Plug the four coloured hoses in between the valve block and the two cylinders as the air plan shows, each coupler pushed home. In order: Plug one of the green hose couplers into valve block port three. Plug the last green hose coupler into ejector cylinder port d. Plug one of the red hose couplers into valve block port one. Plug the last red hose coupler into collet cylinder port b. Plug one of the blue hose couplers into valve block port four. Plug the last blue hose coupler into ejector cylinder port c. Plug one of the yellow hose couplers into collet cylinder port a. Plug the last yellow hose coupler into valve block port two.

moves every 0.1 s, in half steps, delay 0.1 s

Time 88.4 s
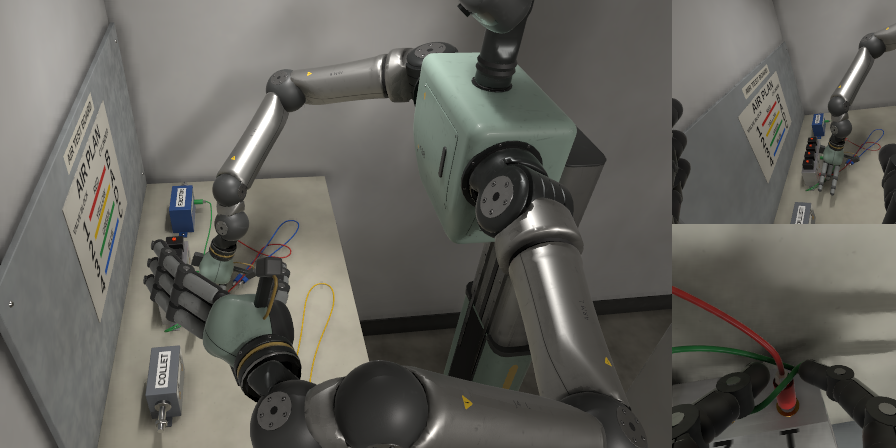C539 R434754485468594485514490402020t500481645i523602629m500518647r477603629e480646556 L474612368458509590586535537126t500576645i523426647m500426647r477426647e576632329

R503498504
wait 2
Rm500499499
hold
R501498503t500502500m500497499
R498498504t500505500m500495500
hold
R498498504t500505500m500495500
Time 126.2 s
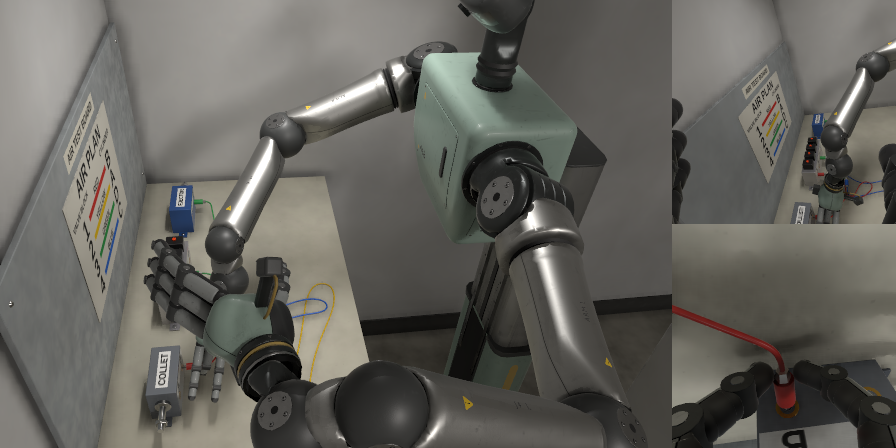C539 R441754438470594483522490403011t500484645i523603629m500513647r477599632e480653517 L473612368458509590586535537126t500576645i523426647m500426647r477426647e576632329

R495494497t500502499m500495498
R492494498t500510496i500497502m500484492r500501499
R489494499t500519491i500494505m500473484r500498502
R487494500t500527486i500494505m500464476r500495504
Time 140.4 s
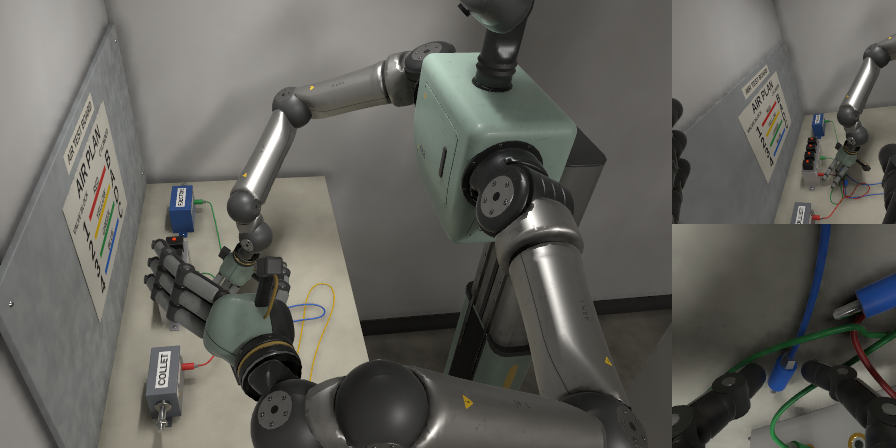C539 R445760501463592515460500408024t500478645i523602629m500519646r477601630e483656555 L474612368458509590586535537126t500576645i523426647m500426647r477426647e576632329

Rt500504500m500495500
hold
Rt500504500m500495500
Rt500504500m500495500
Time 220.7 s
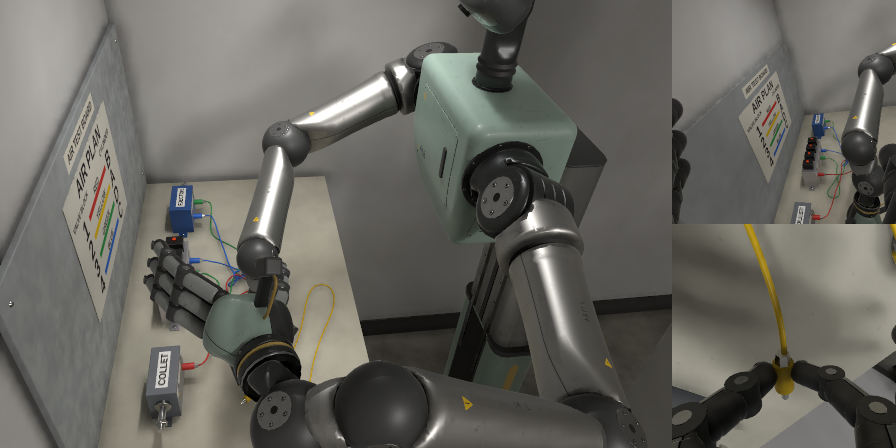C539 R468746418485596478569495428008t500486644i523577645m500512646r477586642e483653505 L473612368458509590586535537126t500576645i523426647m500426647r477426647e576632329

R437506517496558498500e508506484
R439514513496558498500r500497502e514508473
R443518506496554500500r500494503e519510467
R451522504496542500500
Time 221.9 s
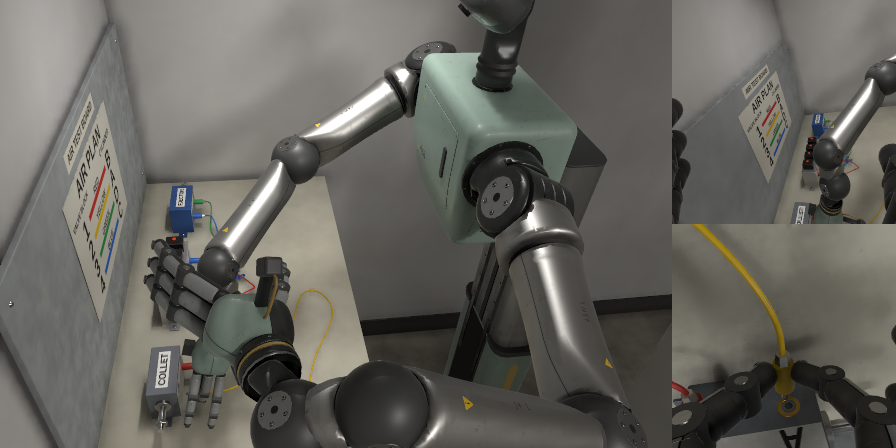C539 R445752421476596487514490401008t500486644i523577645m500512646r477579645e489655495 L473612368458509590586535537126t500576645i523426647m500426647r477426647e576632329

hold
hold
R504496505
hold
hold
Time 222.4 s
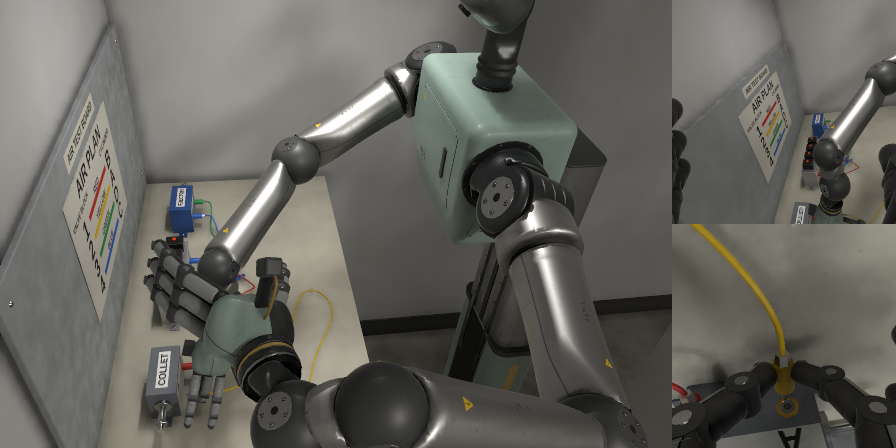C539 R445752421476596487514490402008t500486644i523577645m500512646r477579645e488655496 L473612368458509590586535537126t500576645i523426647m500426647r477426647e576632329

R503498504
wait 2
R499498502
R496498503
R495498502
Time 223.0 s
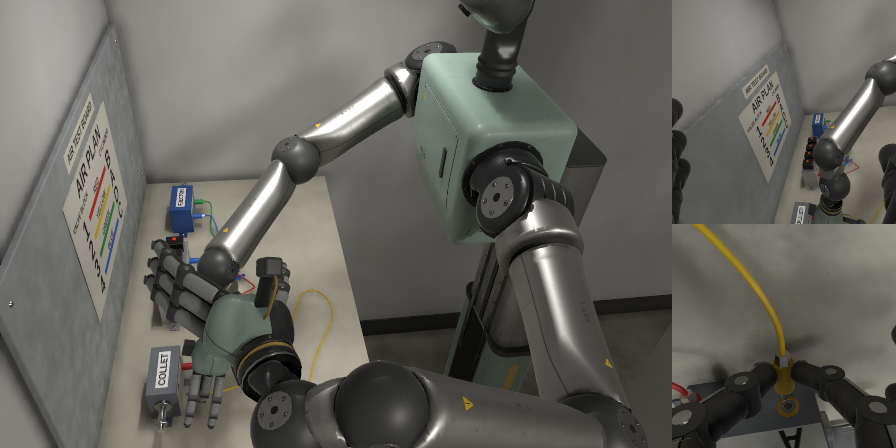C539 R444752421476596487514490401008t500486644i523577645m500512646r477579645e489655495 L473612368458509590586535537126t500576645i523426647m500426647r477426647e576632329

R496498500
R496496500
R495496502
R495496502
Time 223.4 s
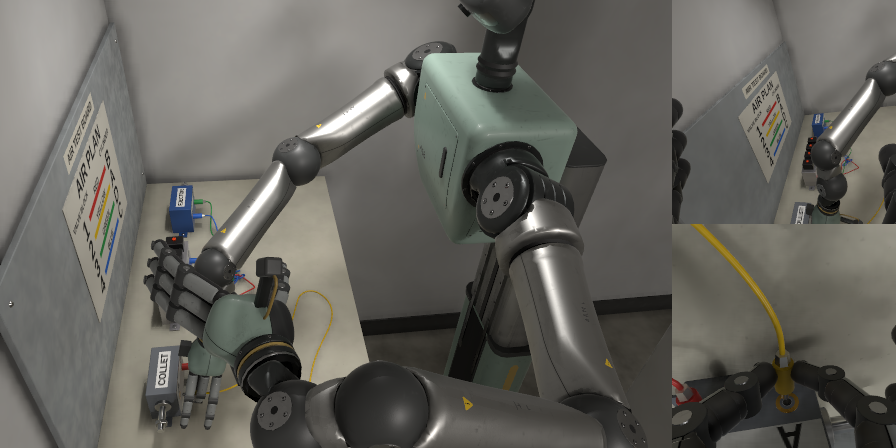C539 R442752420476596487514490402008t500486644i523577645m500512646r477579645e489655494 L473612368458509590586535537126t500576645i523426647m500426647r477426647e576632329

R496498503
R498498504
R498498504
R496496503
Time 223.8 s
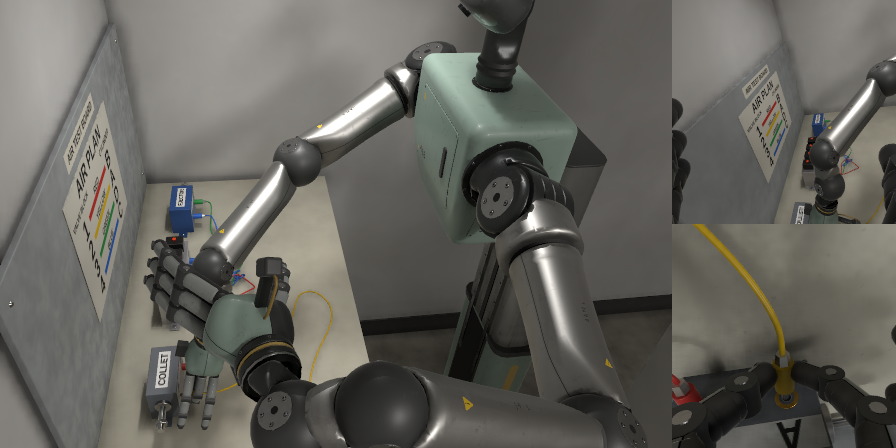C539 R441752420476596487514490402008t500486644i523577645m500512646r477579645e490655493 L473612368458509590586535537126t500576645i523426647m500426647r477426647e576632329

R496496503
R496498503
R496498503
R496498503
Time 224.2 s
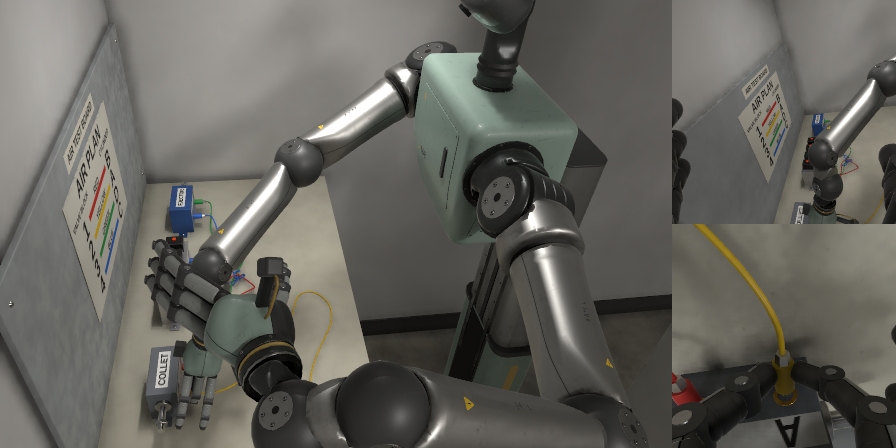C539 R441752420476596487514490402008t500486644i523577645m500512646r477579645e490654491 L474612368458509590586535537126t500576645i523426647m500426647r477426647e576632329

hold
hold
hold
R502498505t500511495m500481491
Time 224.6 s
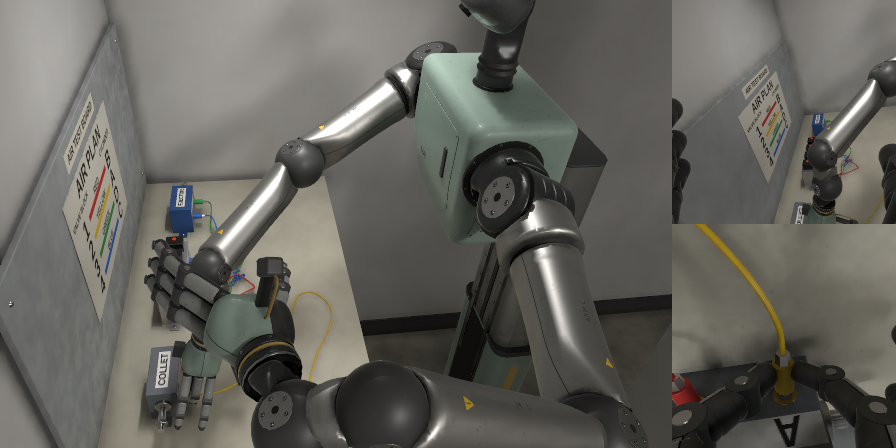C539 R440752420476596487514490402008t500486644i523577645m500512646r477579645e491654491 L474612368458509590586535537126t500576645i523426647m500426647r477426647e576632329

Rt500505498m500492497
Rt500499500m500500501
R504498505m500501500
R511500506t500499500
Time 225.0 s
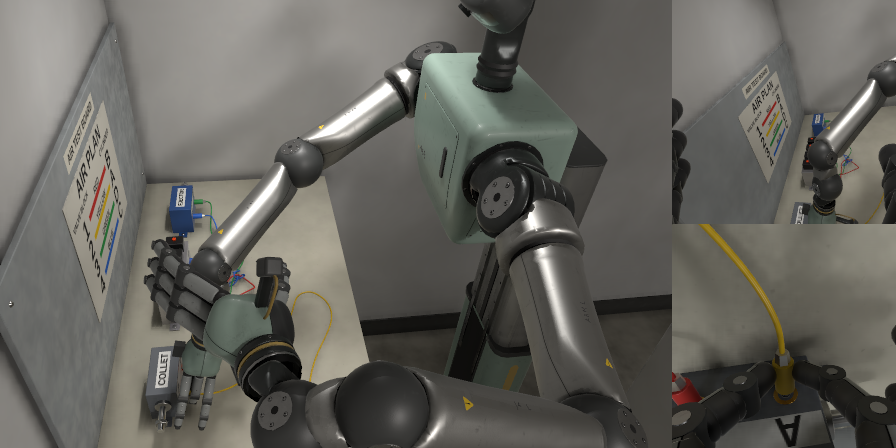C539 R440752420476596487514490402011t500485645i523577645m500514647r477579645e490654491 L474612368458509590586535537126t500576645i523426647m500426647r477426647e576632329

R515502506t500499500m500500499
R517504507t500498500m500502499
R513504505t500497500m500503500
Rm500503500
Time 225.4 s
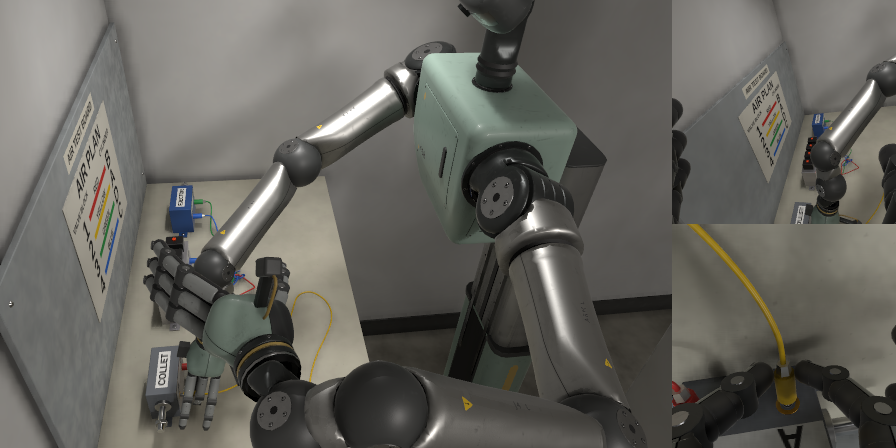C539 R443754421476596487514490402015t500483645i523577645m500516646r477579645e490656494 L473612368458509590586535537126t500576645i523426647m500426647r477426647e576632329

R505498503i500506497r500506497
Ri500513493r500514492
Rt500499500i500514492r500517489
Rt500501500i500520487m500499500r500518487
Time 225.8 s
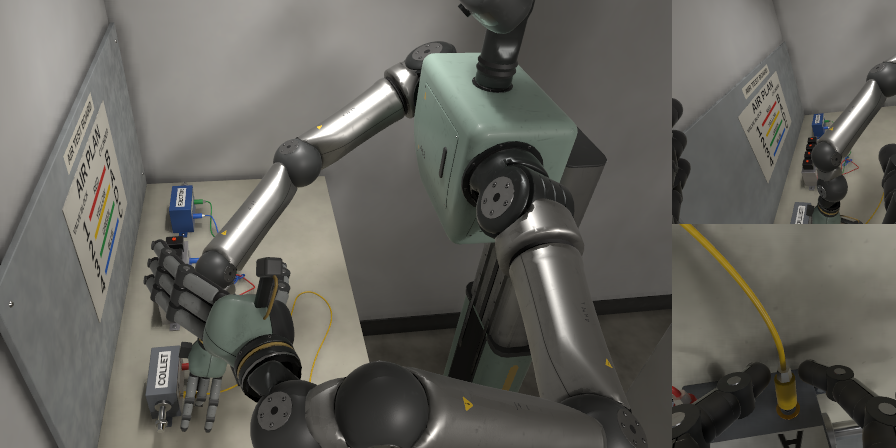C539 R443754420476596487514490402019t500481645i523590638m500517646r477593637e490656494 L473612368458509590586535537126t500576645i523426647m500426647r477426647e576632329

R501498503t500504500m500496500
R499498502
Rt500504500m500496500
Rt500504500m500496500
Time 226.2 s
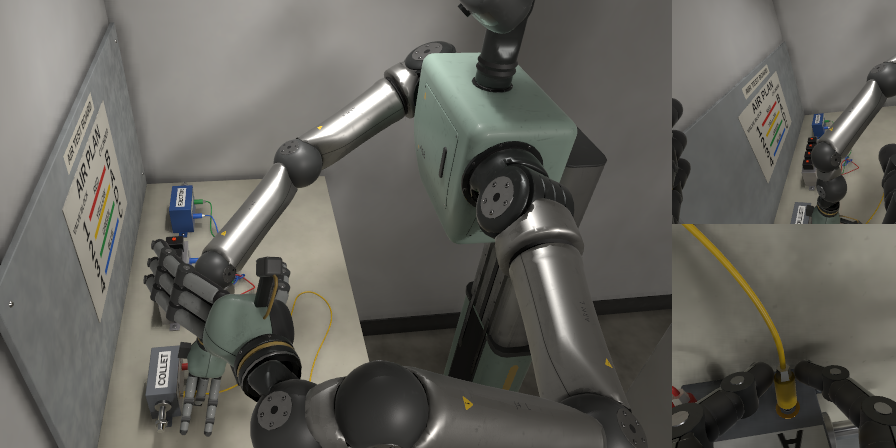C539 R443754420476596487514490402012t500485645i523602630m500514646r477602629e490656493 L473612368458509590586535537126t500576645i523426647m500426647r477426647e576632329

R498496504t500499500m500498500
R494494503t500507497i500499500m500488495r500499501
R492492503t500514494i500496503m500479490r500495504
R493494501t500521490i500494505m500471484r500492506
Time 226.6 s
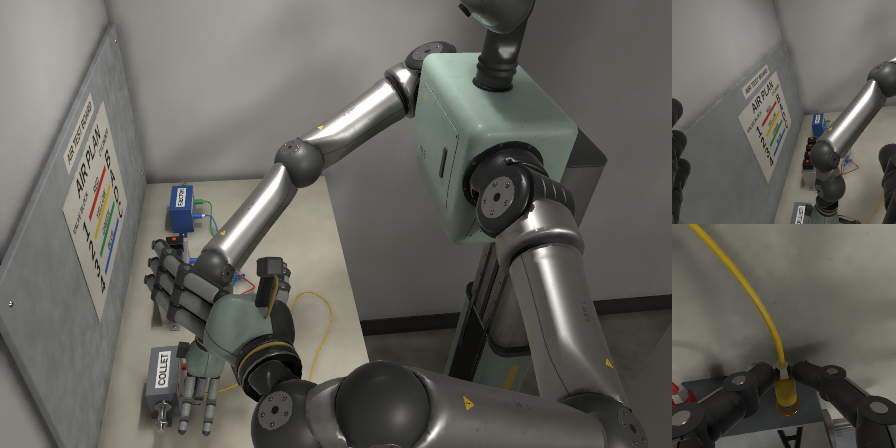C539 R442753420476596487514490402009t500485645i523598633m500512646r477601631e490655492 L474612368458509590586535537126t500576645i523426647m500426647r477426647e576632329

R492494503t500522489i500495504m500470482
R490494502t500523487i500496503m500467479r500494505
R487494502t500525486i500497502m500464476r500493504
R485494503i500497502r500493504
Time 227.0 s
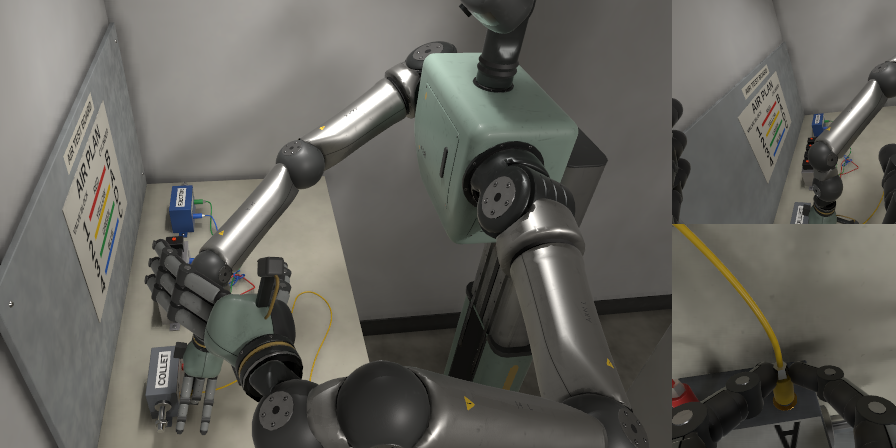C539 R441753420476596487514490402005t500488644i523590639m500510645r477592638e491655490 L474612368458509590586535537126t500576645i523426647m500426647r477426647e576632329

R483494502r500493504
R480494503r500493504
R483494502
Rr500493504
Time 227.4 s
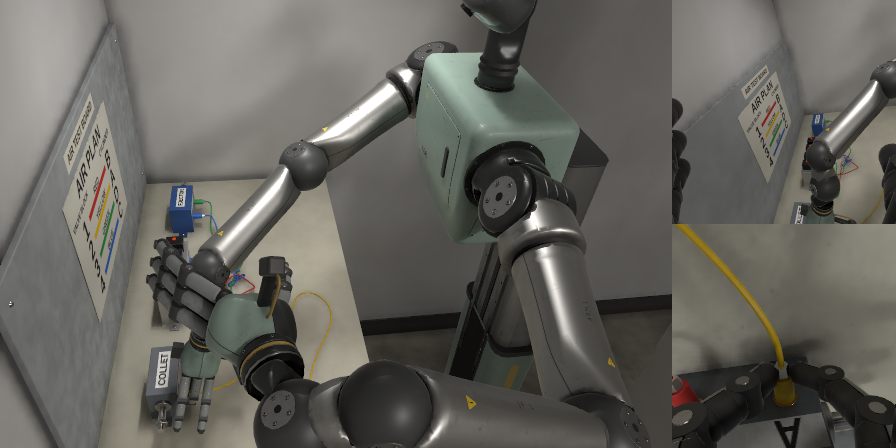C539 R440753420477596487514490402006t500487644i523587641m500511645r477583642e492654488 L474612368458509590586535537126t500576645i523426647m500426647r477426647e576632329

hold
R487492504
Rt500519490i500501499m500471483
R494496503t500507497i500501500m500489496r500501499
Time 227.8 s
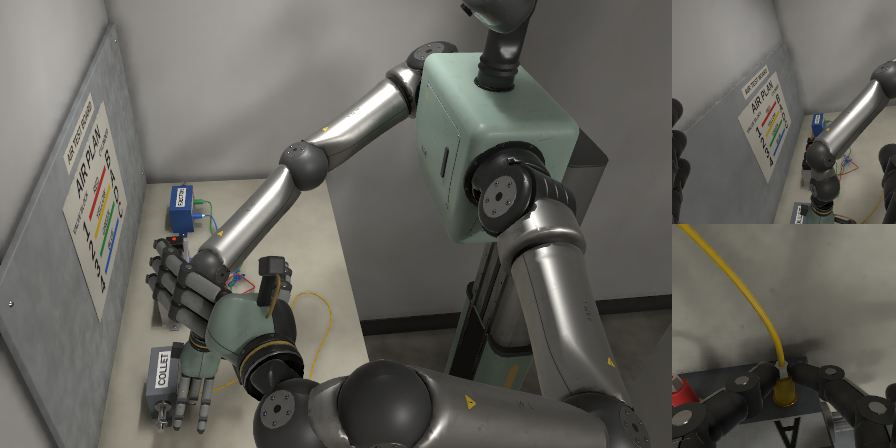C539 R440753420477596487515490402007t500487644i523586642m500511645r477579645e492654488 L474612368458509590586535537126t500576645i523426647m500426647r477426647e576632329

R502496505t500501500m500499500r500502499
R502498505t500501500i500501499m500501500
R503494504t500500499
R507478504t500500499m500499499
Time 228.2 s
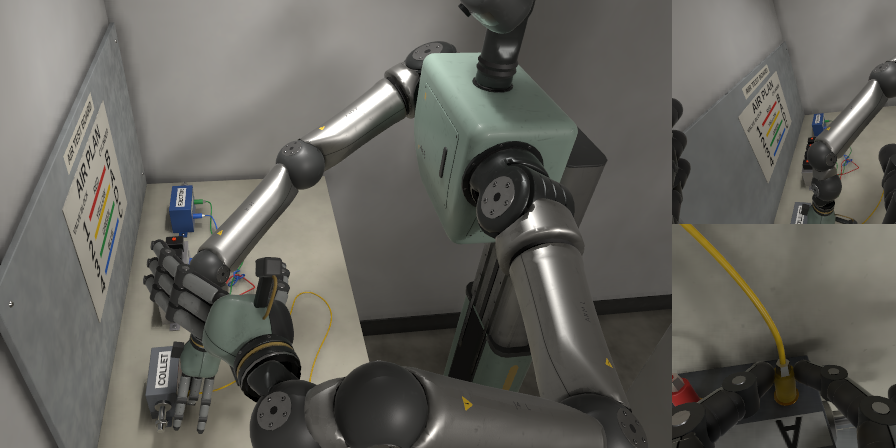C539 R440752420476596487514490401013t500484644i523587641m500514646r477581644e491654490 L473613368458509590586535537126t500576645i523426647m500426647r477426647e576632329

R519462503500498500500t500498499m500501499
R546458499500484500500t500495500i500506497m500504500r500507496
R573462495502468501500i500511493m500505501r500513492
R587476493504454502500t500496501i500510493m500504501r500513492e483490529
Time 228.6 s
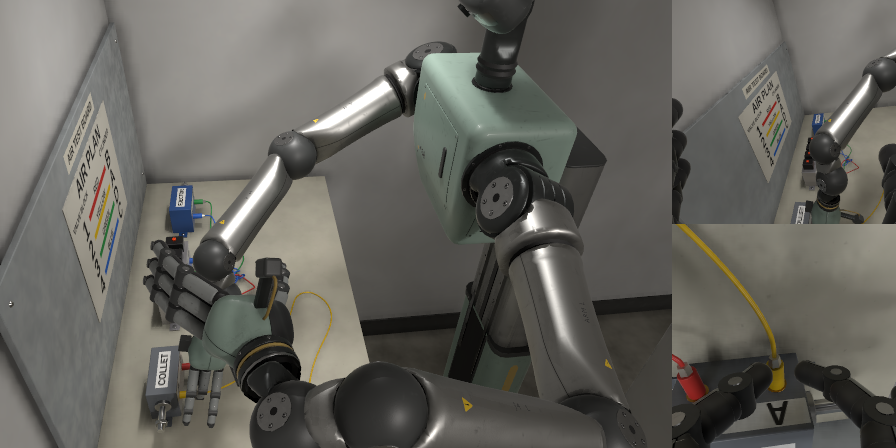C539 R451744419477596484530491405019t500481644i523594637m500517646r477590639e486653499 L473612368458509590586535537126t500576645i523426647m500426647r477426647e576632329

R598488490504442502500i500509493m500503501r500513491
R600498489504438500500i500507494m500502500r500510492
R599502488504438502500
R597504487504438502500t500499500r500504497
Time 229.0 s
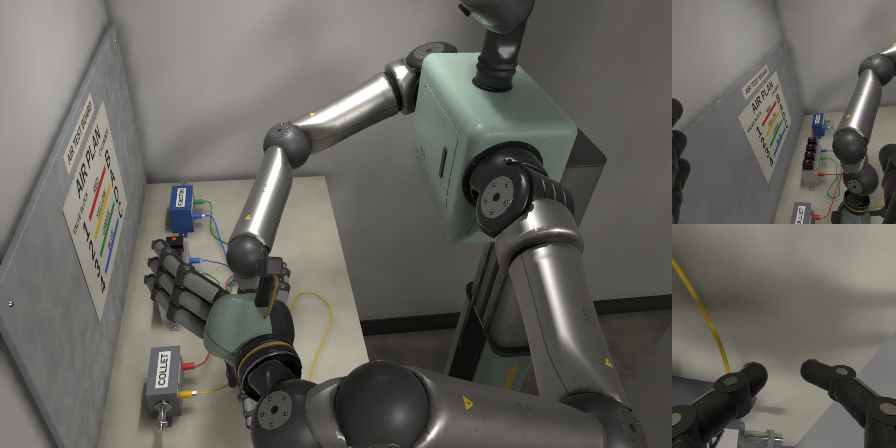C539 R470744416484596478565494424022t500479645i523600631m500519646r477600631e484652503 L474612368458509590586535537126t500576645i523426647m500426647r477426647e576632329

R599506488504436502500i500503498
R597512487503436504500r500501499
R590518488503438504500e507496479
R577528490501438503500i500501499e509498473
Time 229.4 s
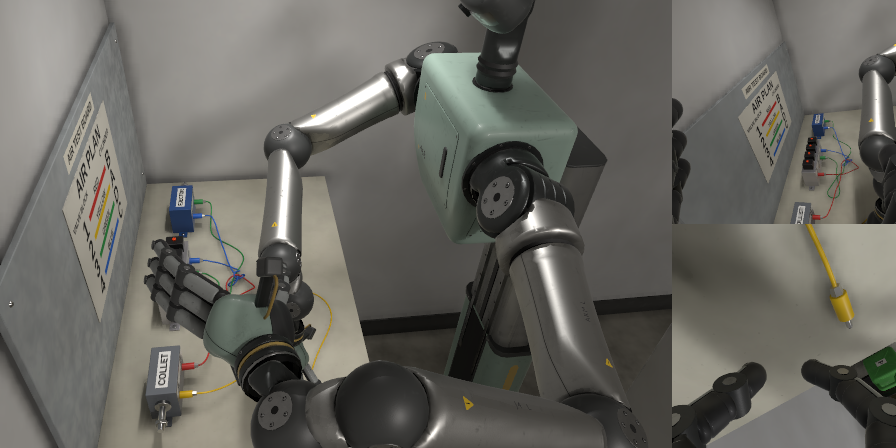C539 R491747413493596474593497464023t500479645i523602629m500520646r477602630e484652501 L474612368458509590586535537126t500576645i523426647m500426647r477426647e576632329

R556536493501442503500
R530534498501452503500
R511526501499466502500
R501514503497482501500
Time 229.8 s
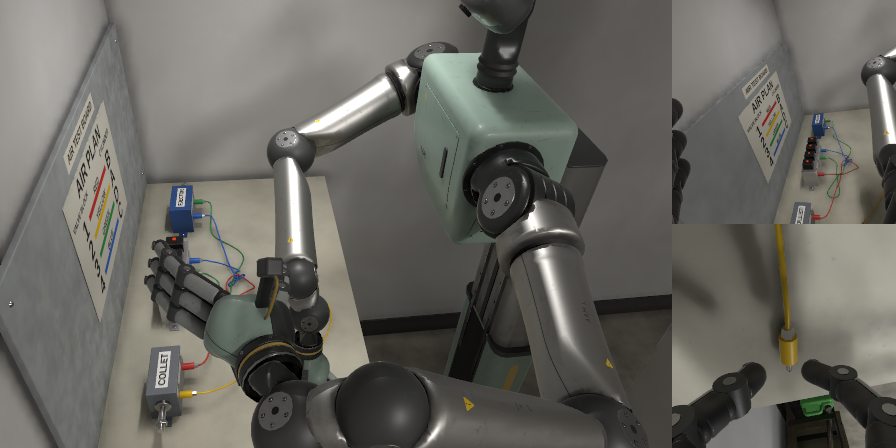C539 R498754411500596473600500500024t500479645i523603629m500520646r477602629e486652498 L474612368458509590586535537126t500576645i523426647m500426647r477426647e576632329

R500504504500494500500
hold
hold
R504498502
R505502503500504500500
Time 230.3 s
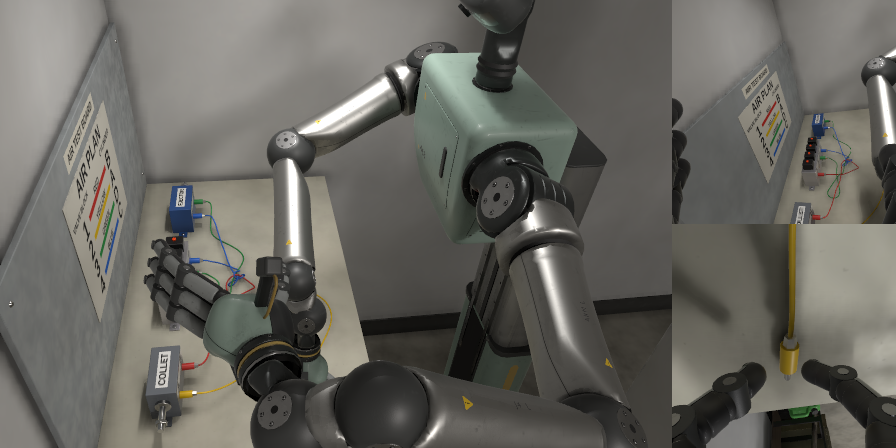C539 R498755412501596473600500502024t500479645i523603629m500520646r477602629e486652498 L474612368458509590586535537126t500576645i523426647m500426647r477426647e576632329

R508506502500508500500
R506508501500508500500
R504508502499508502500
R503508504499506502500
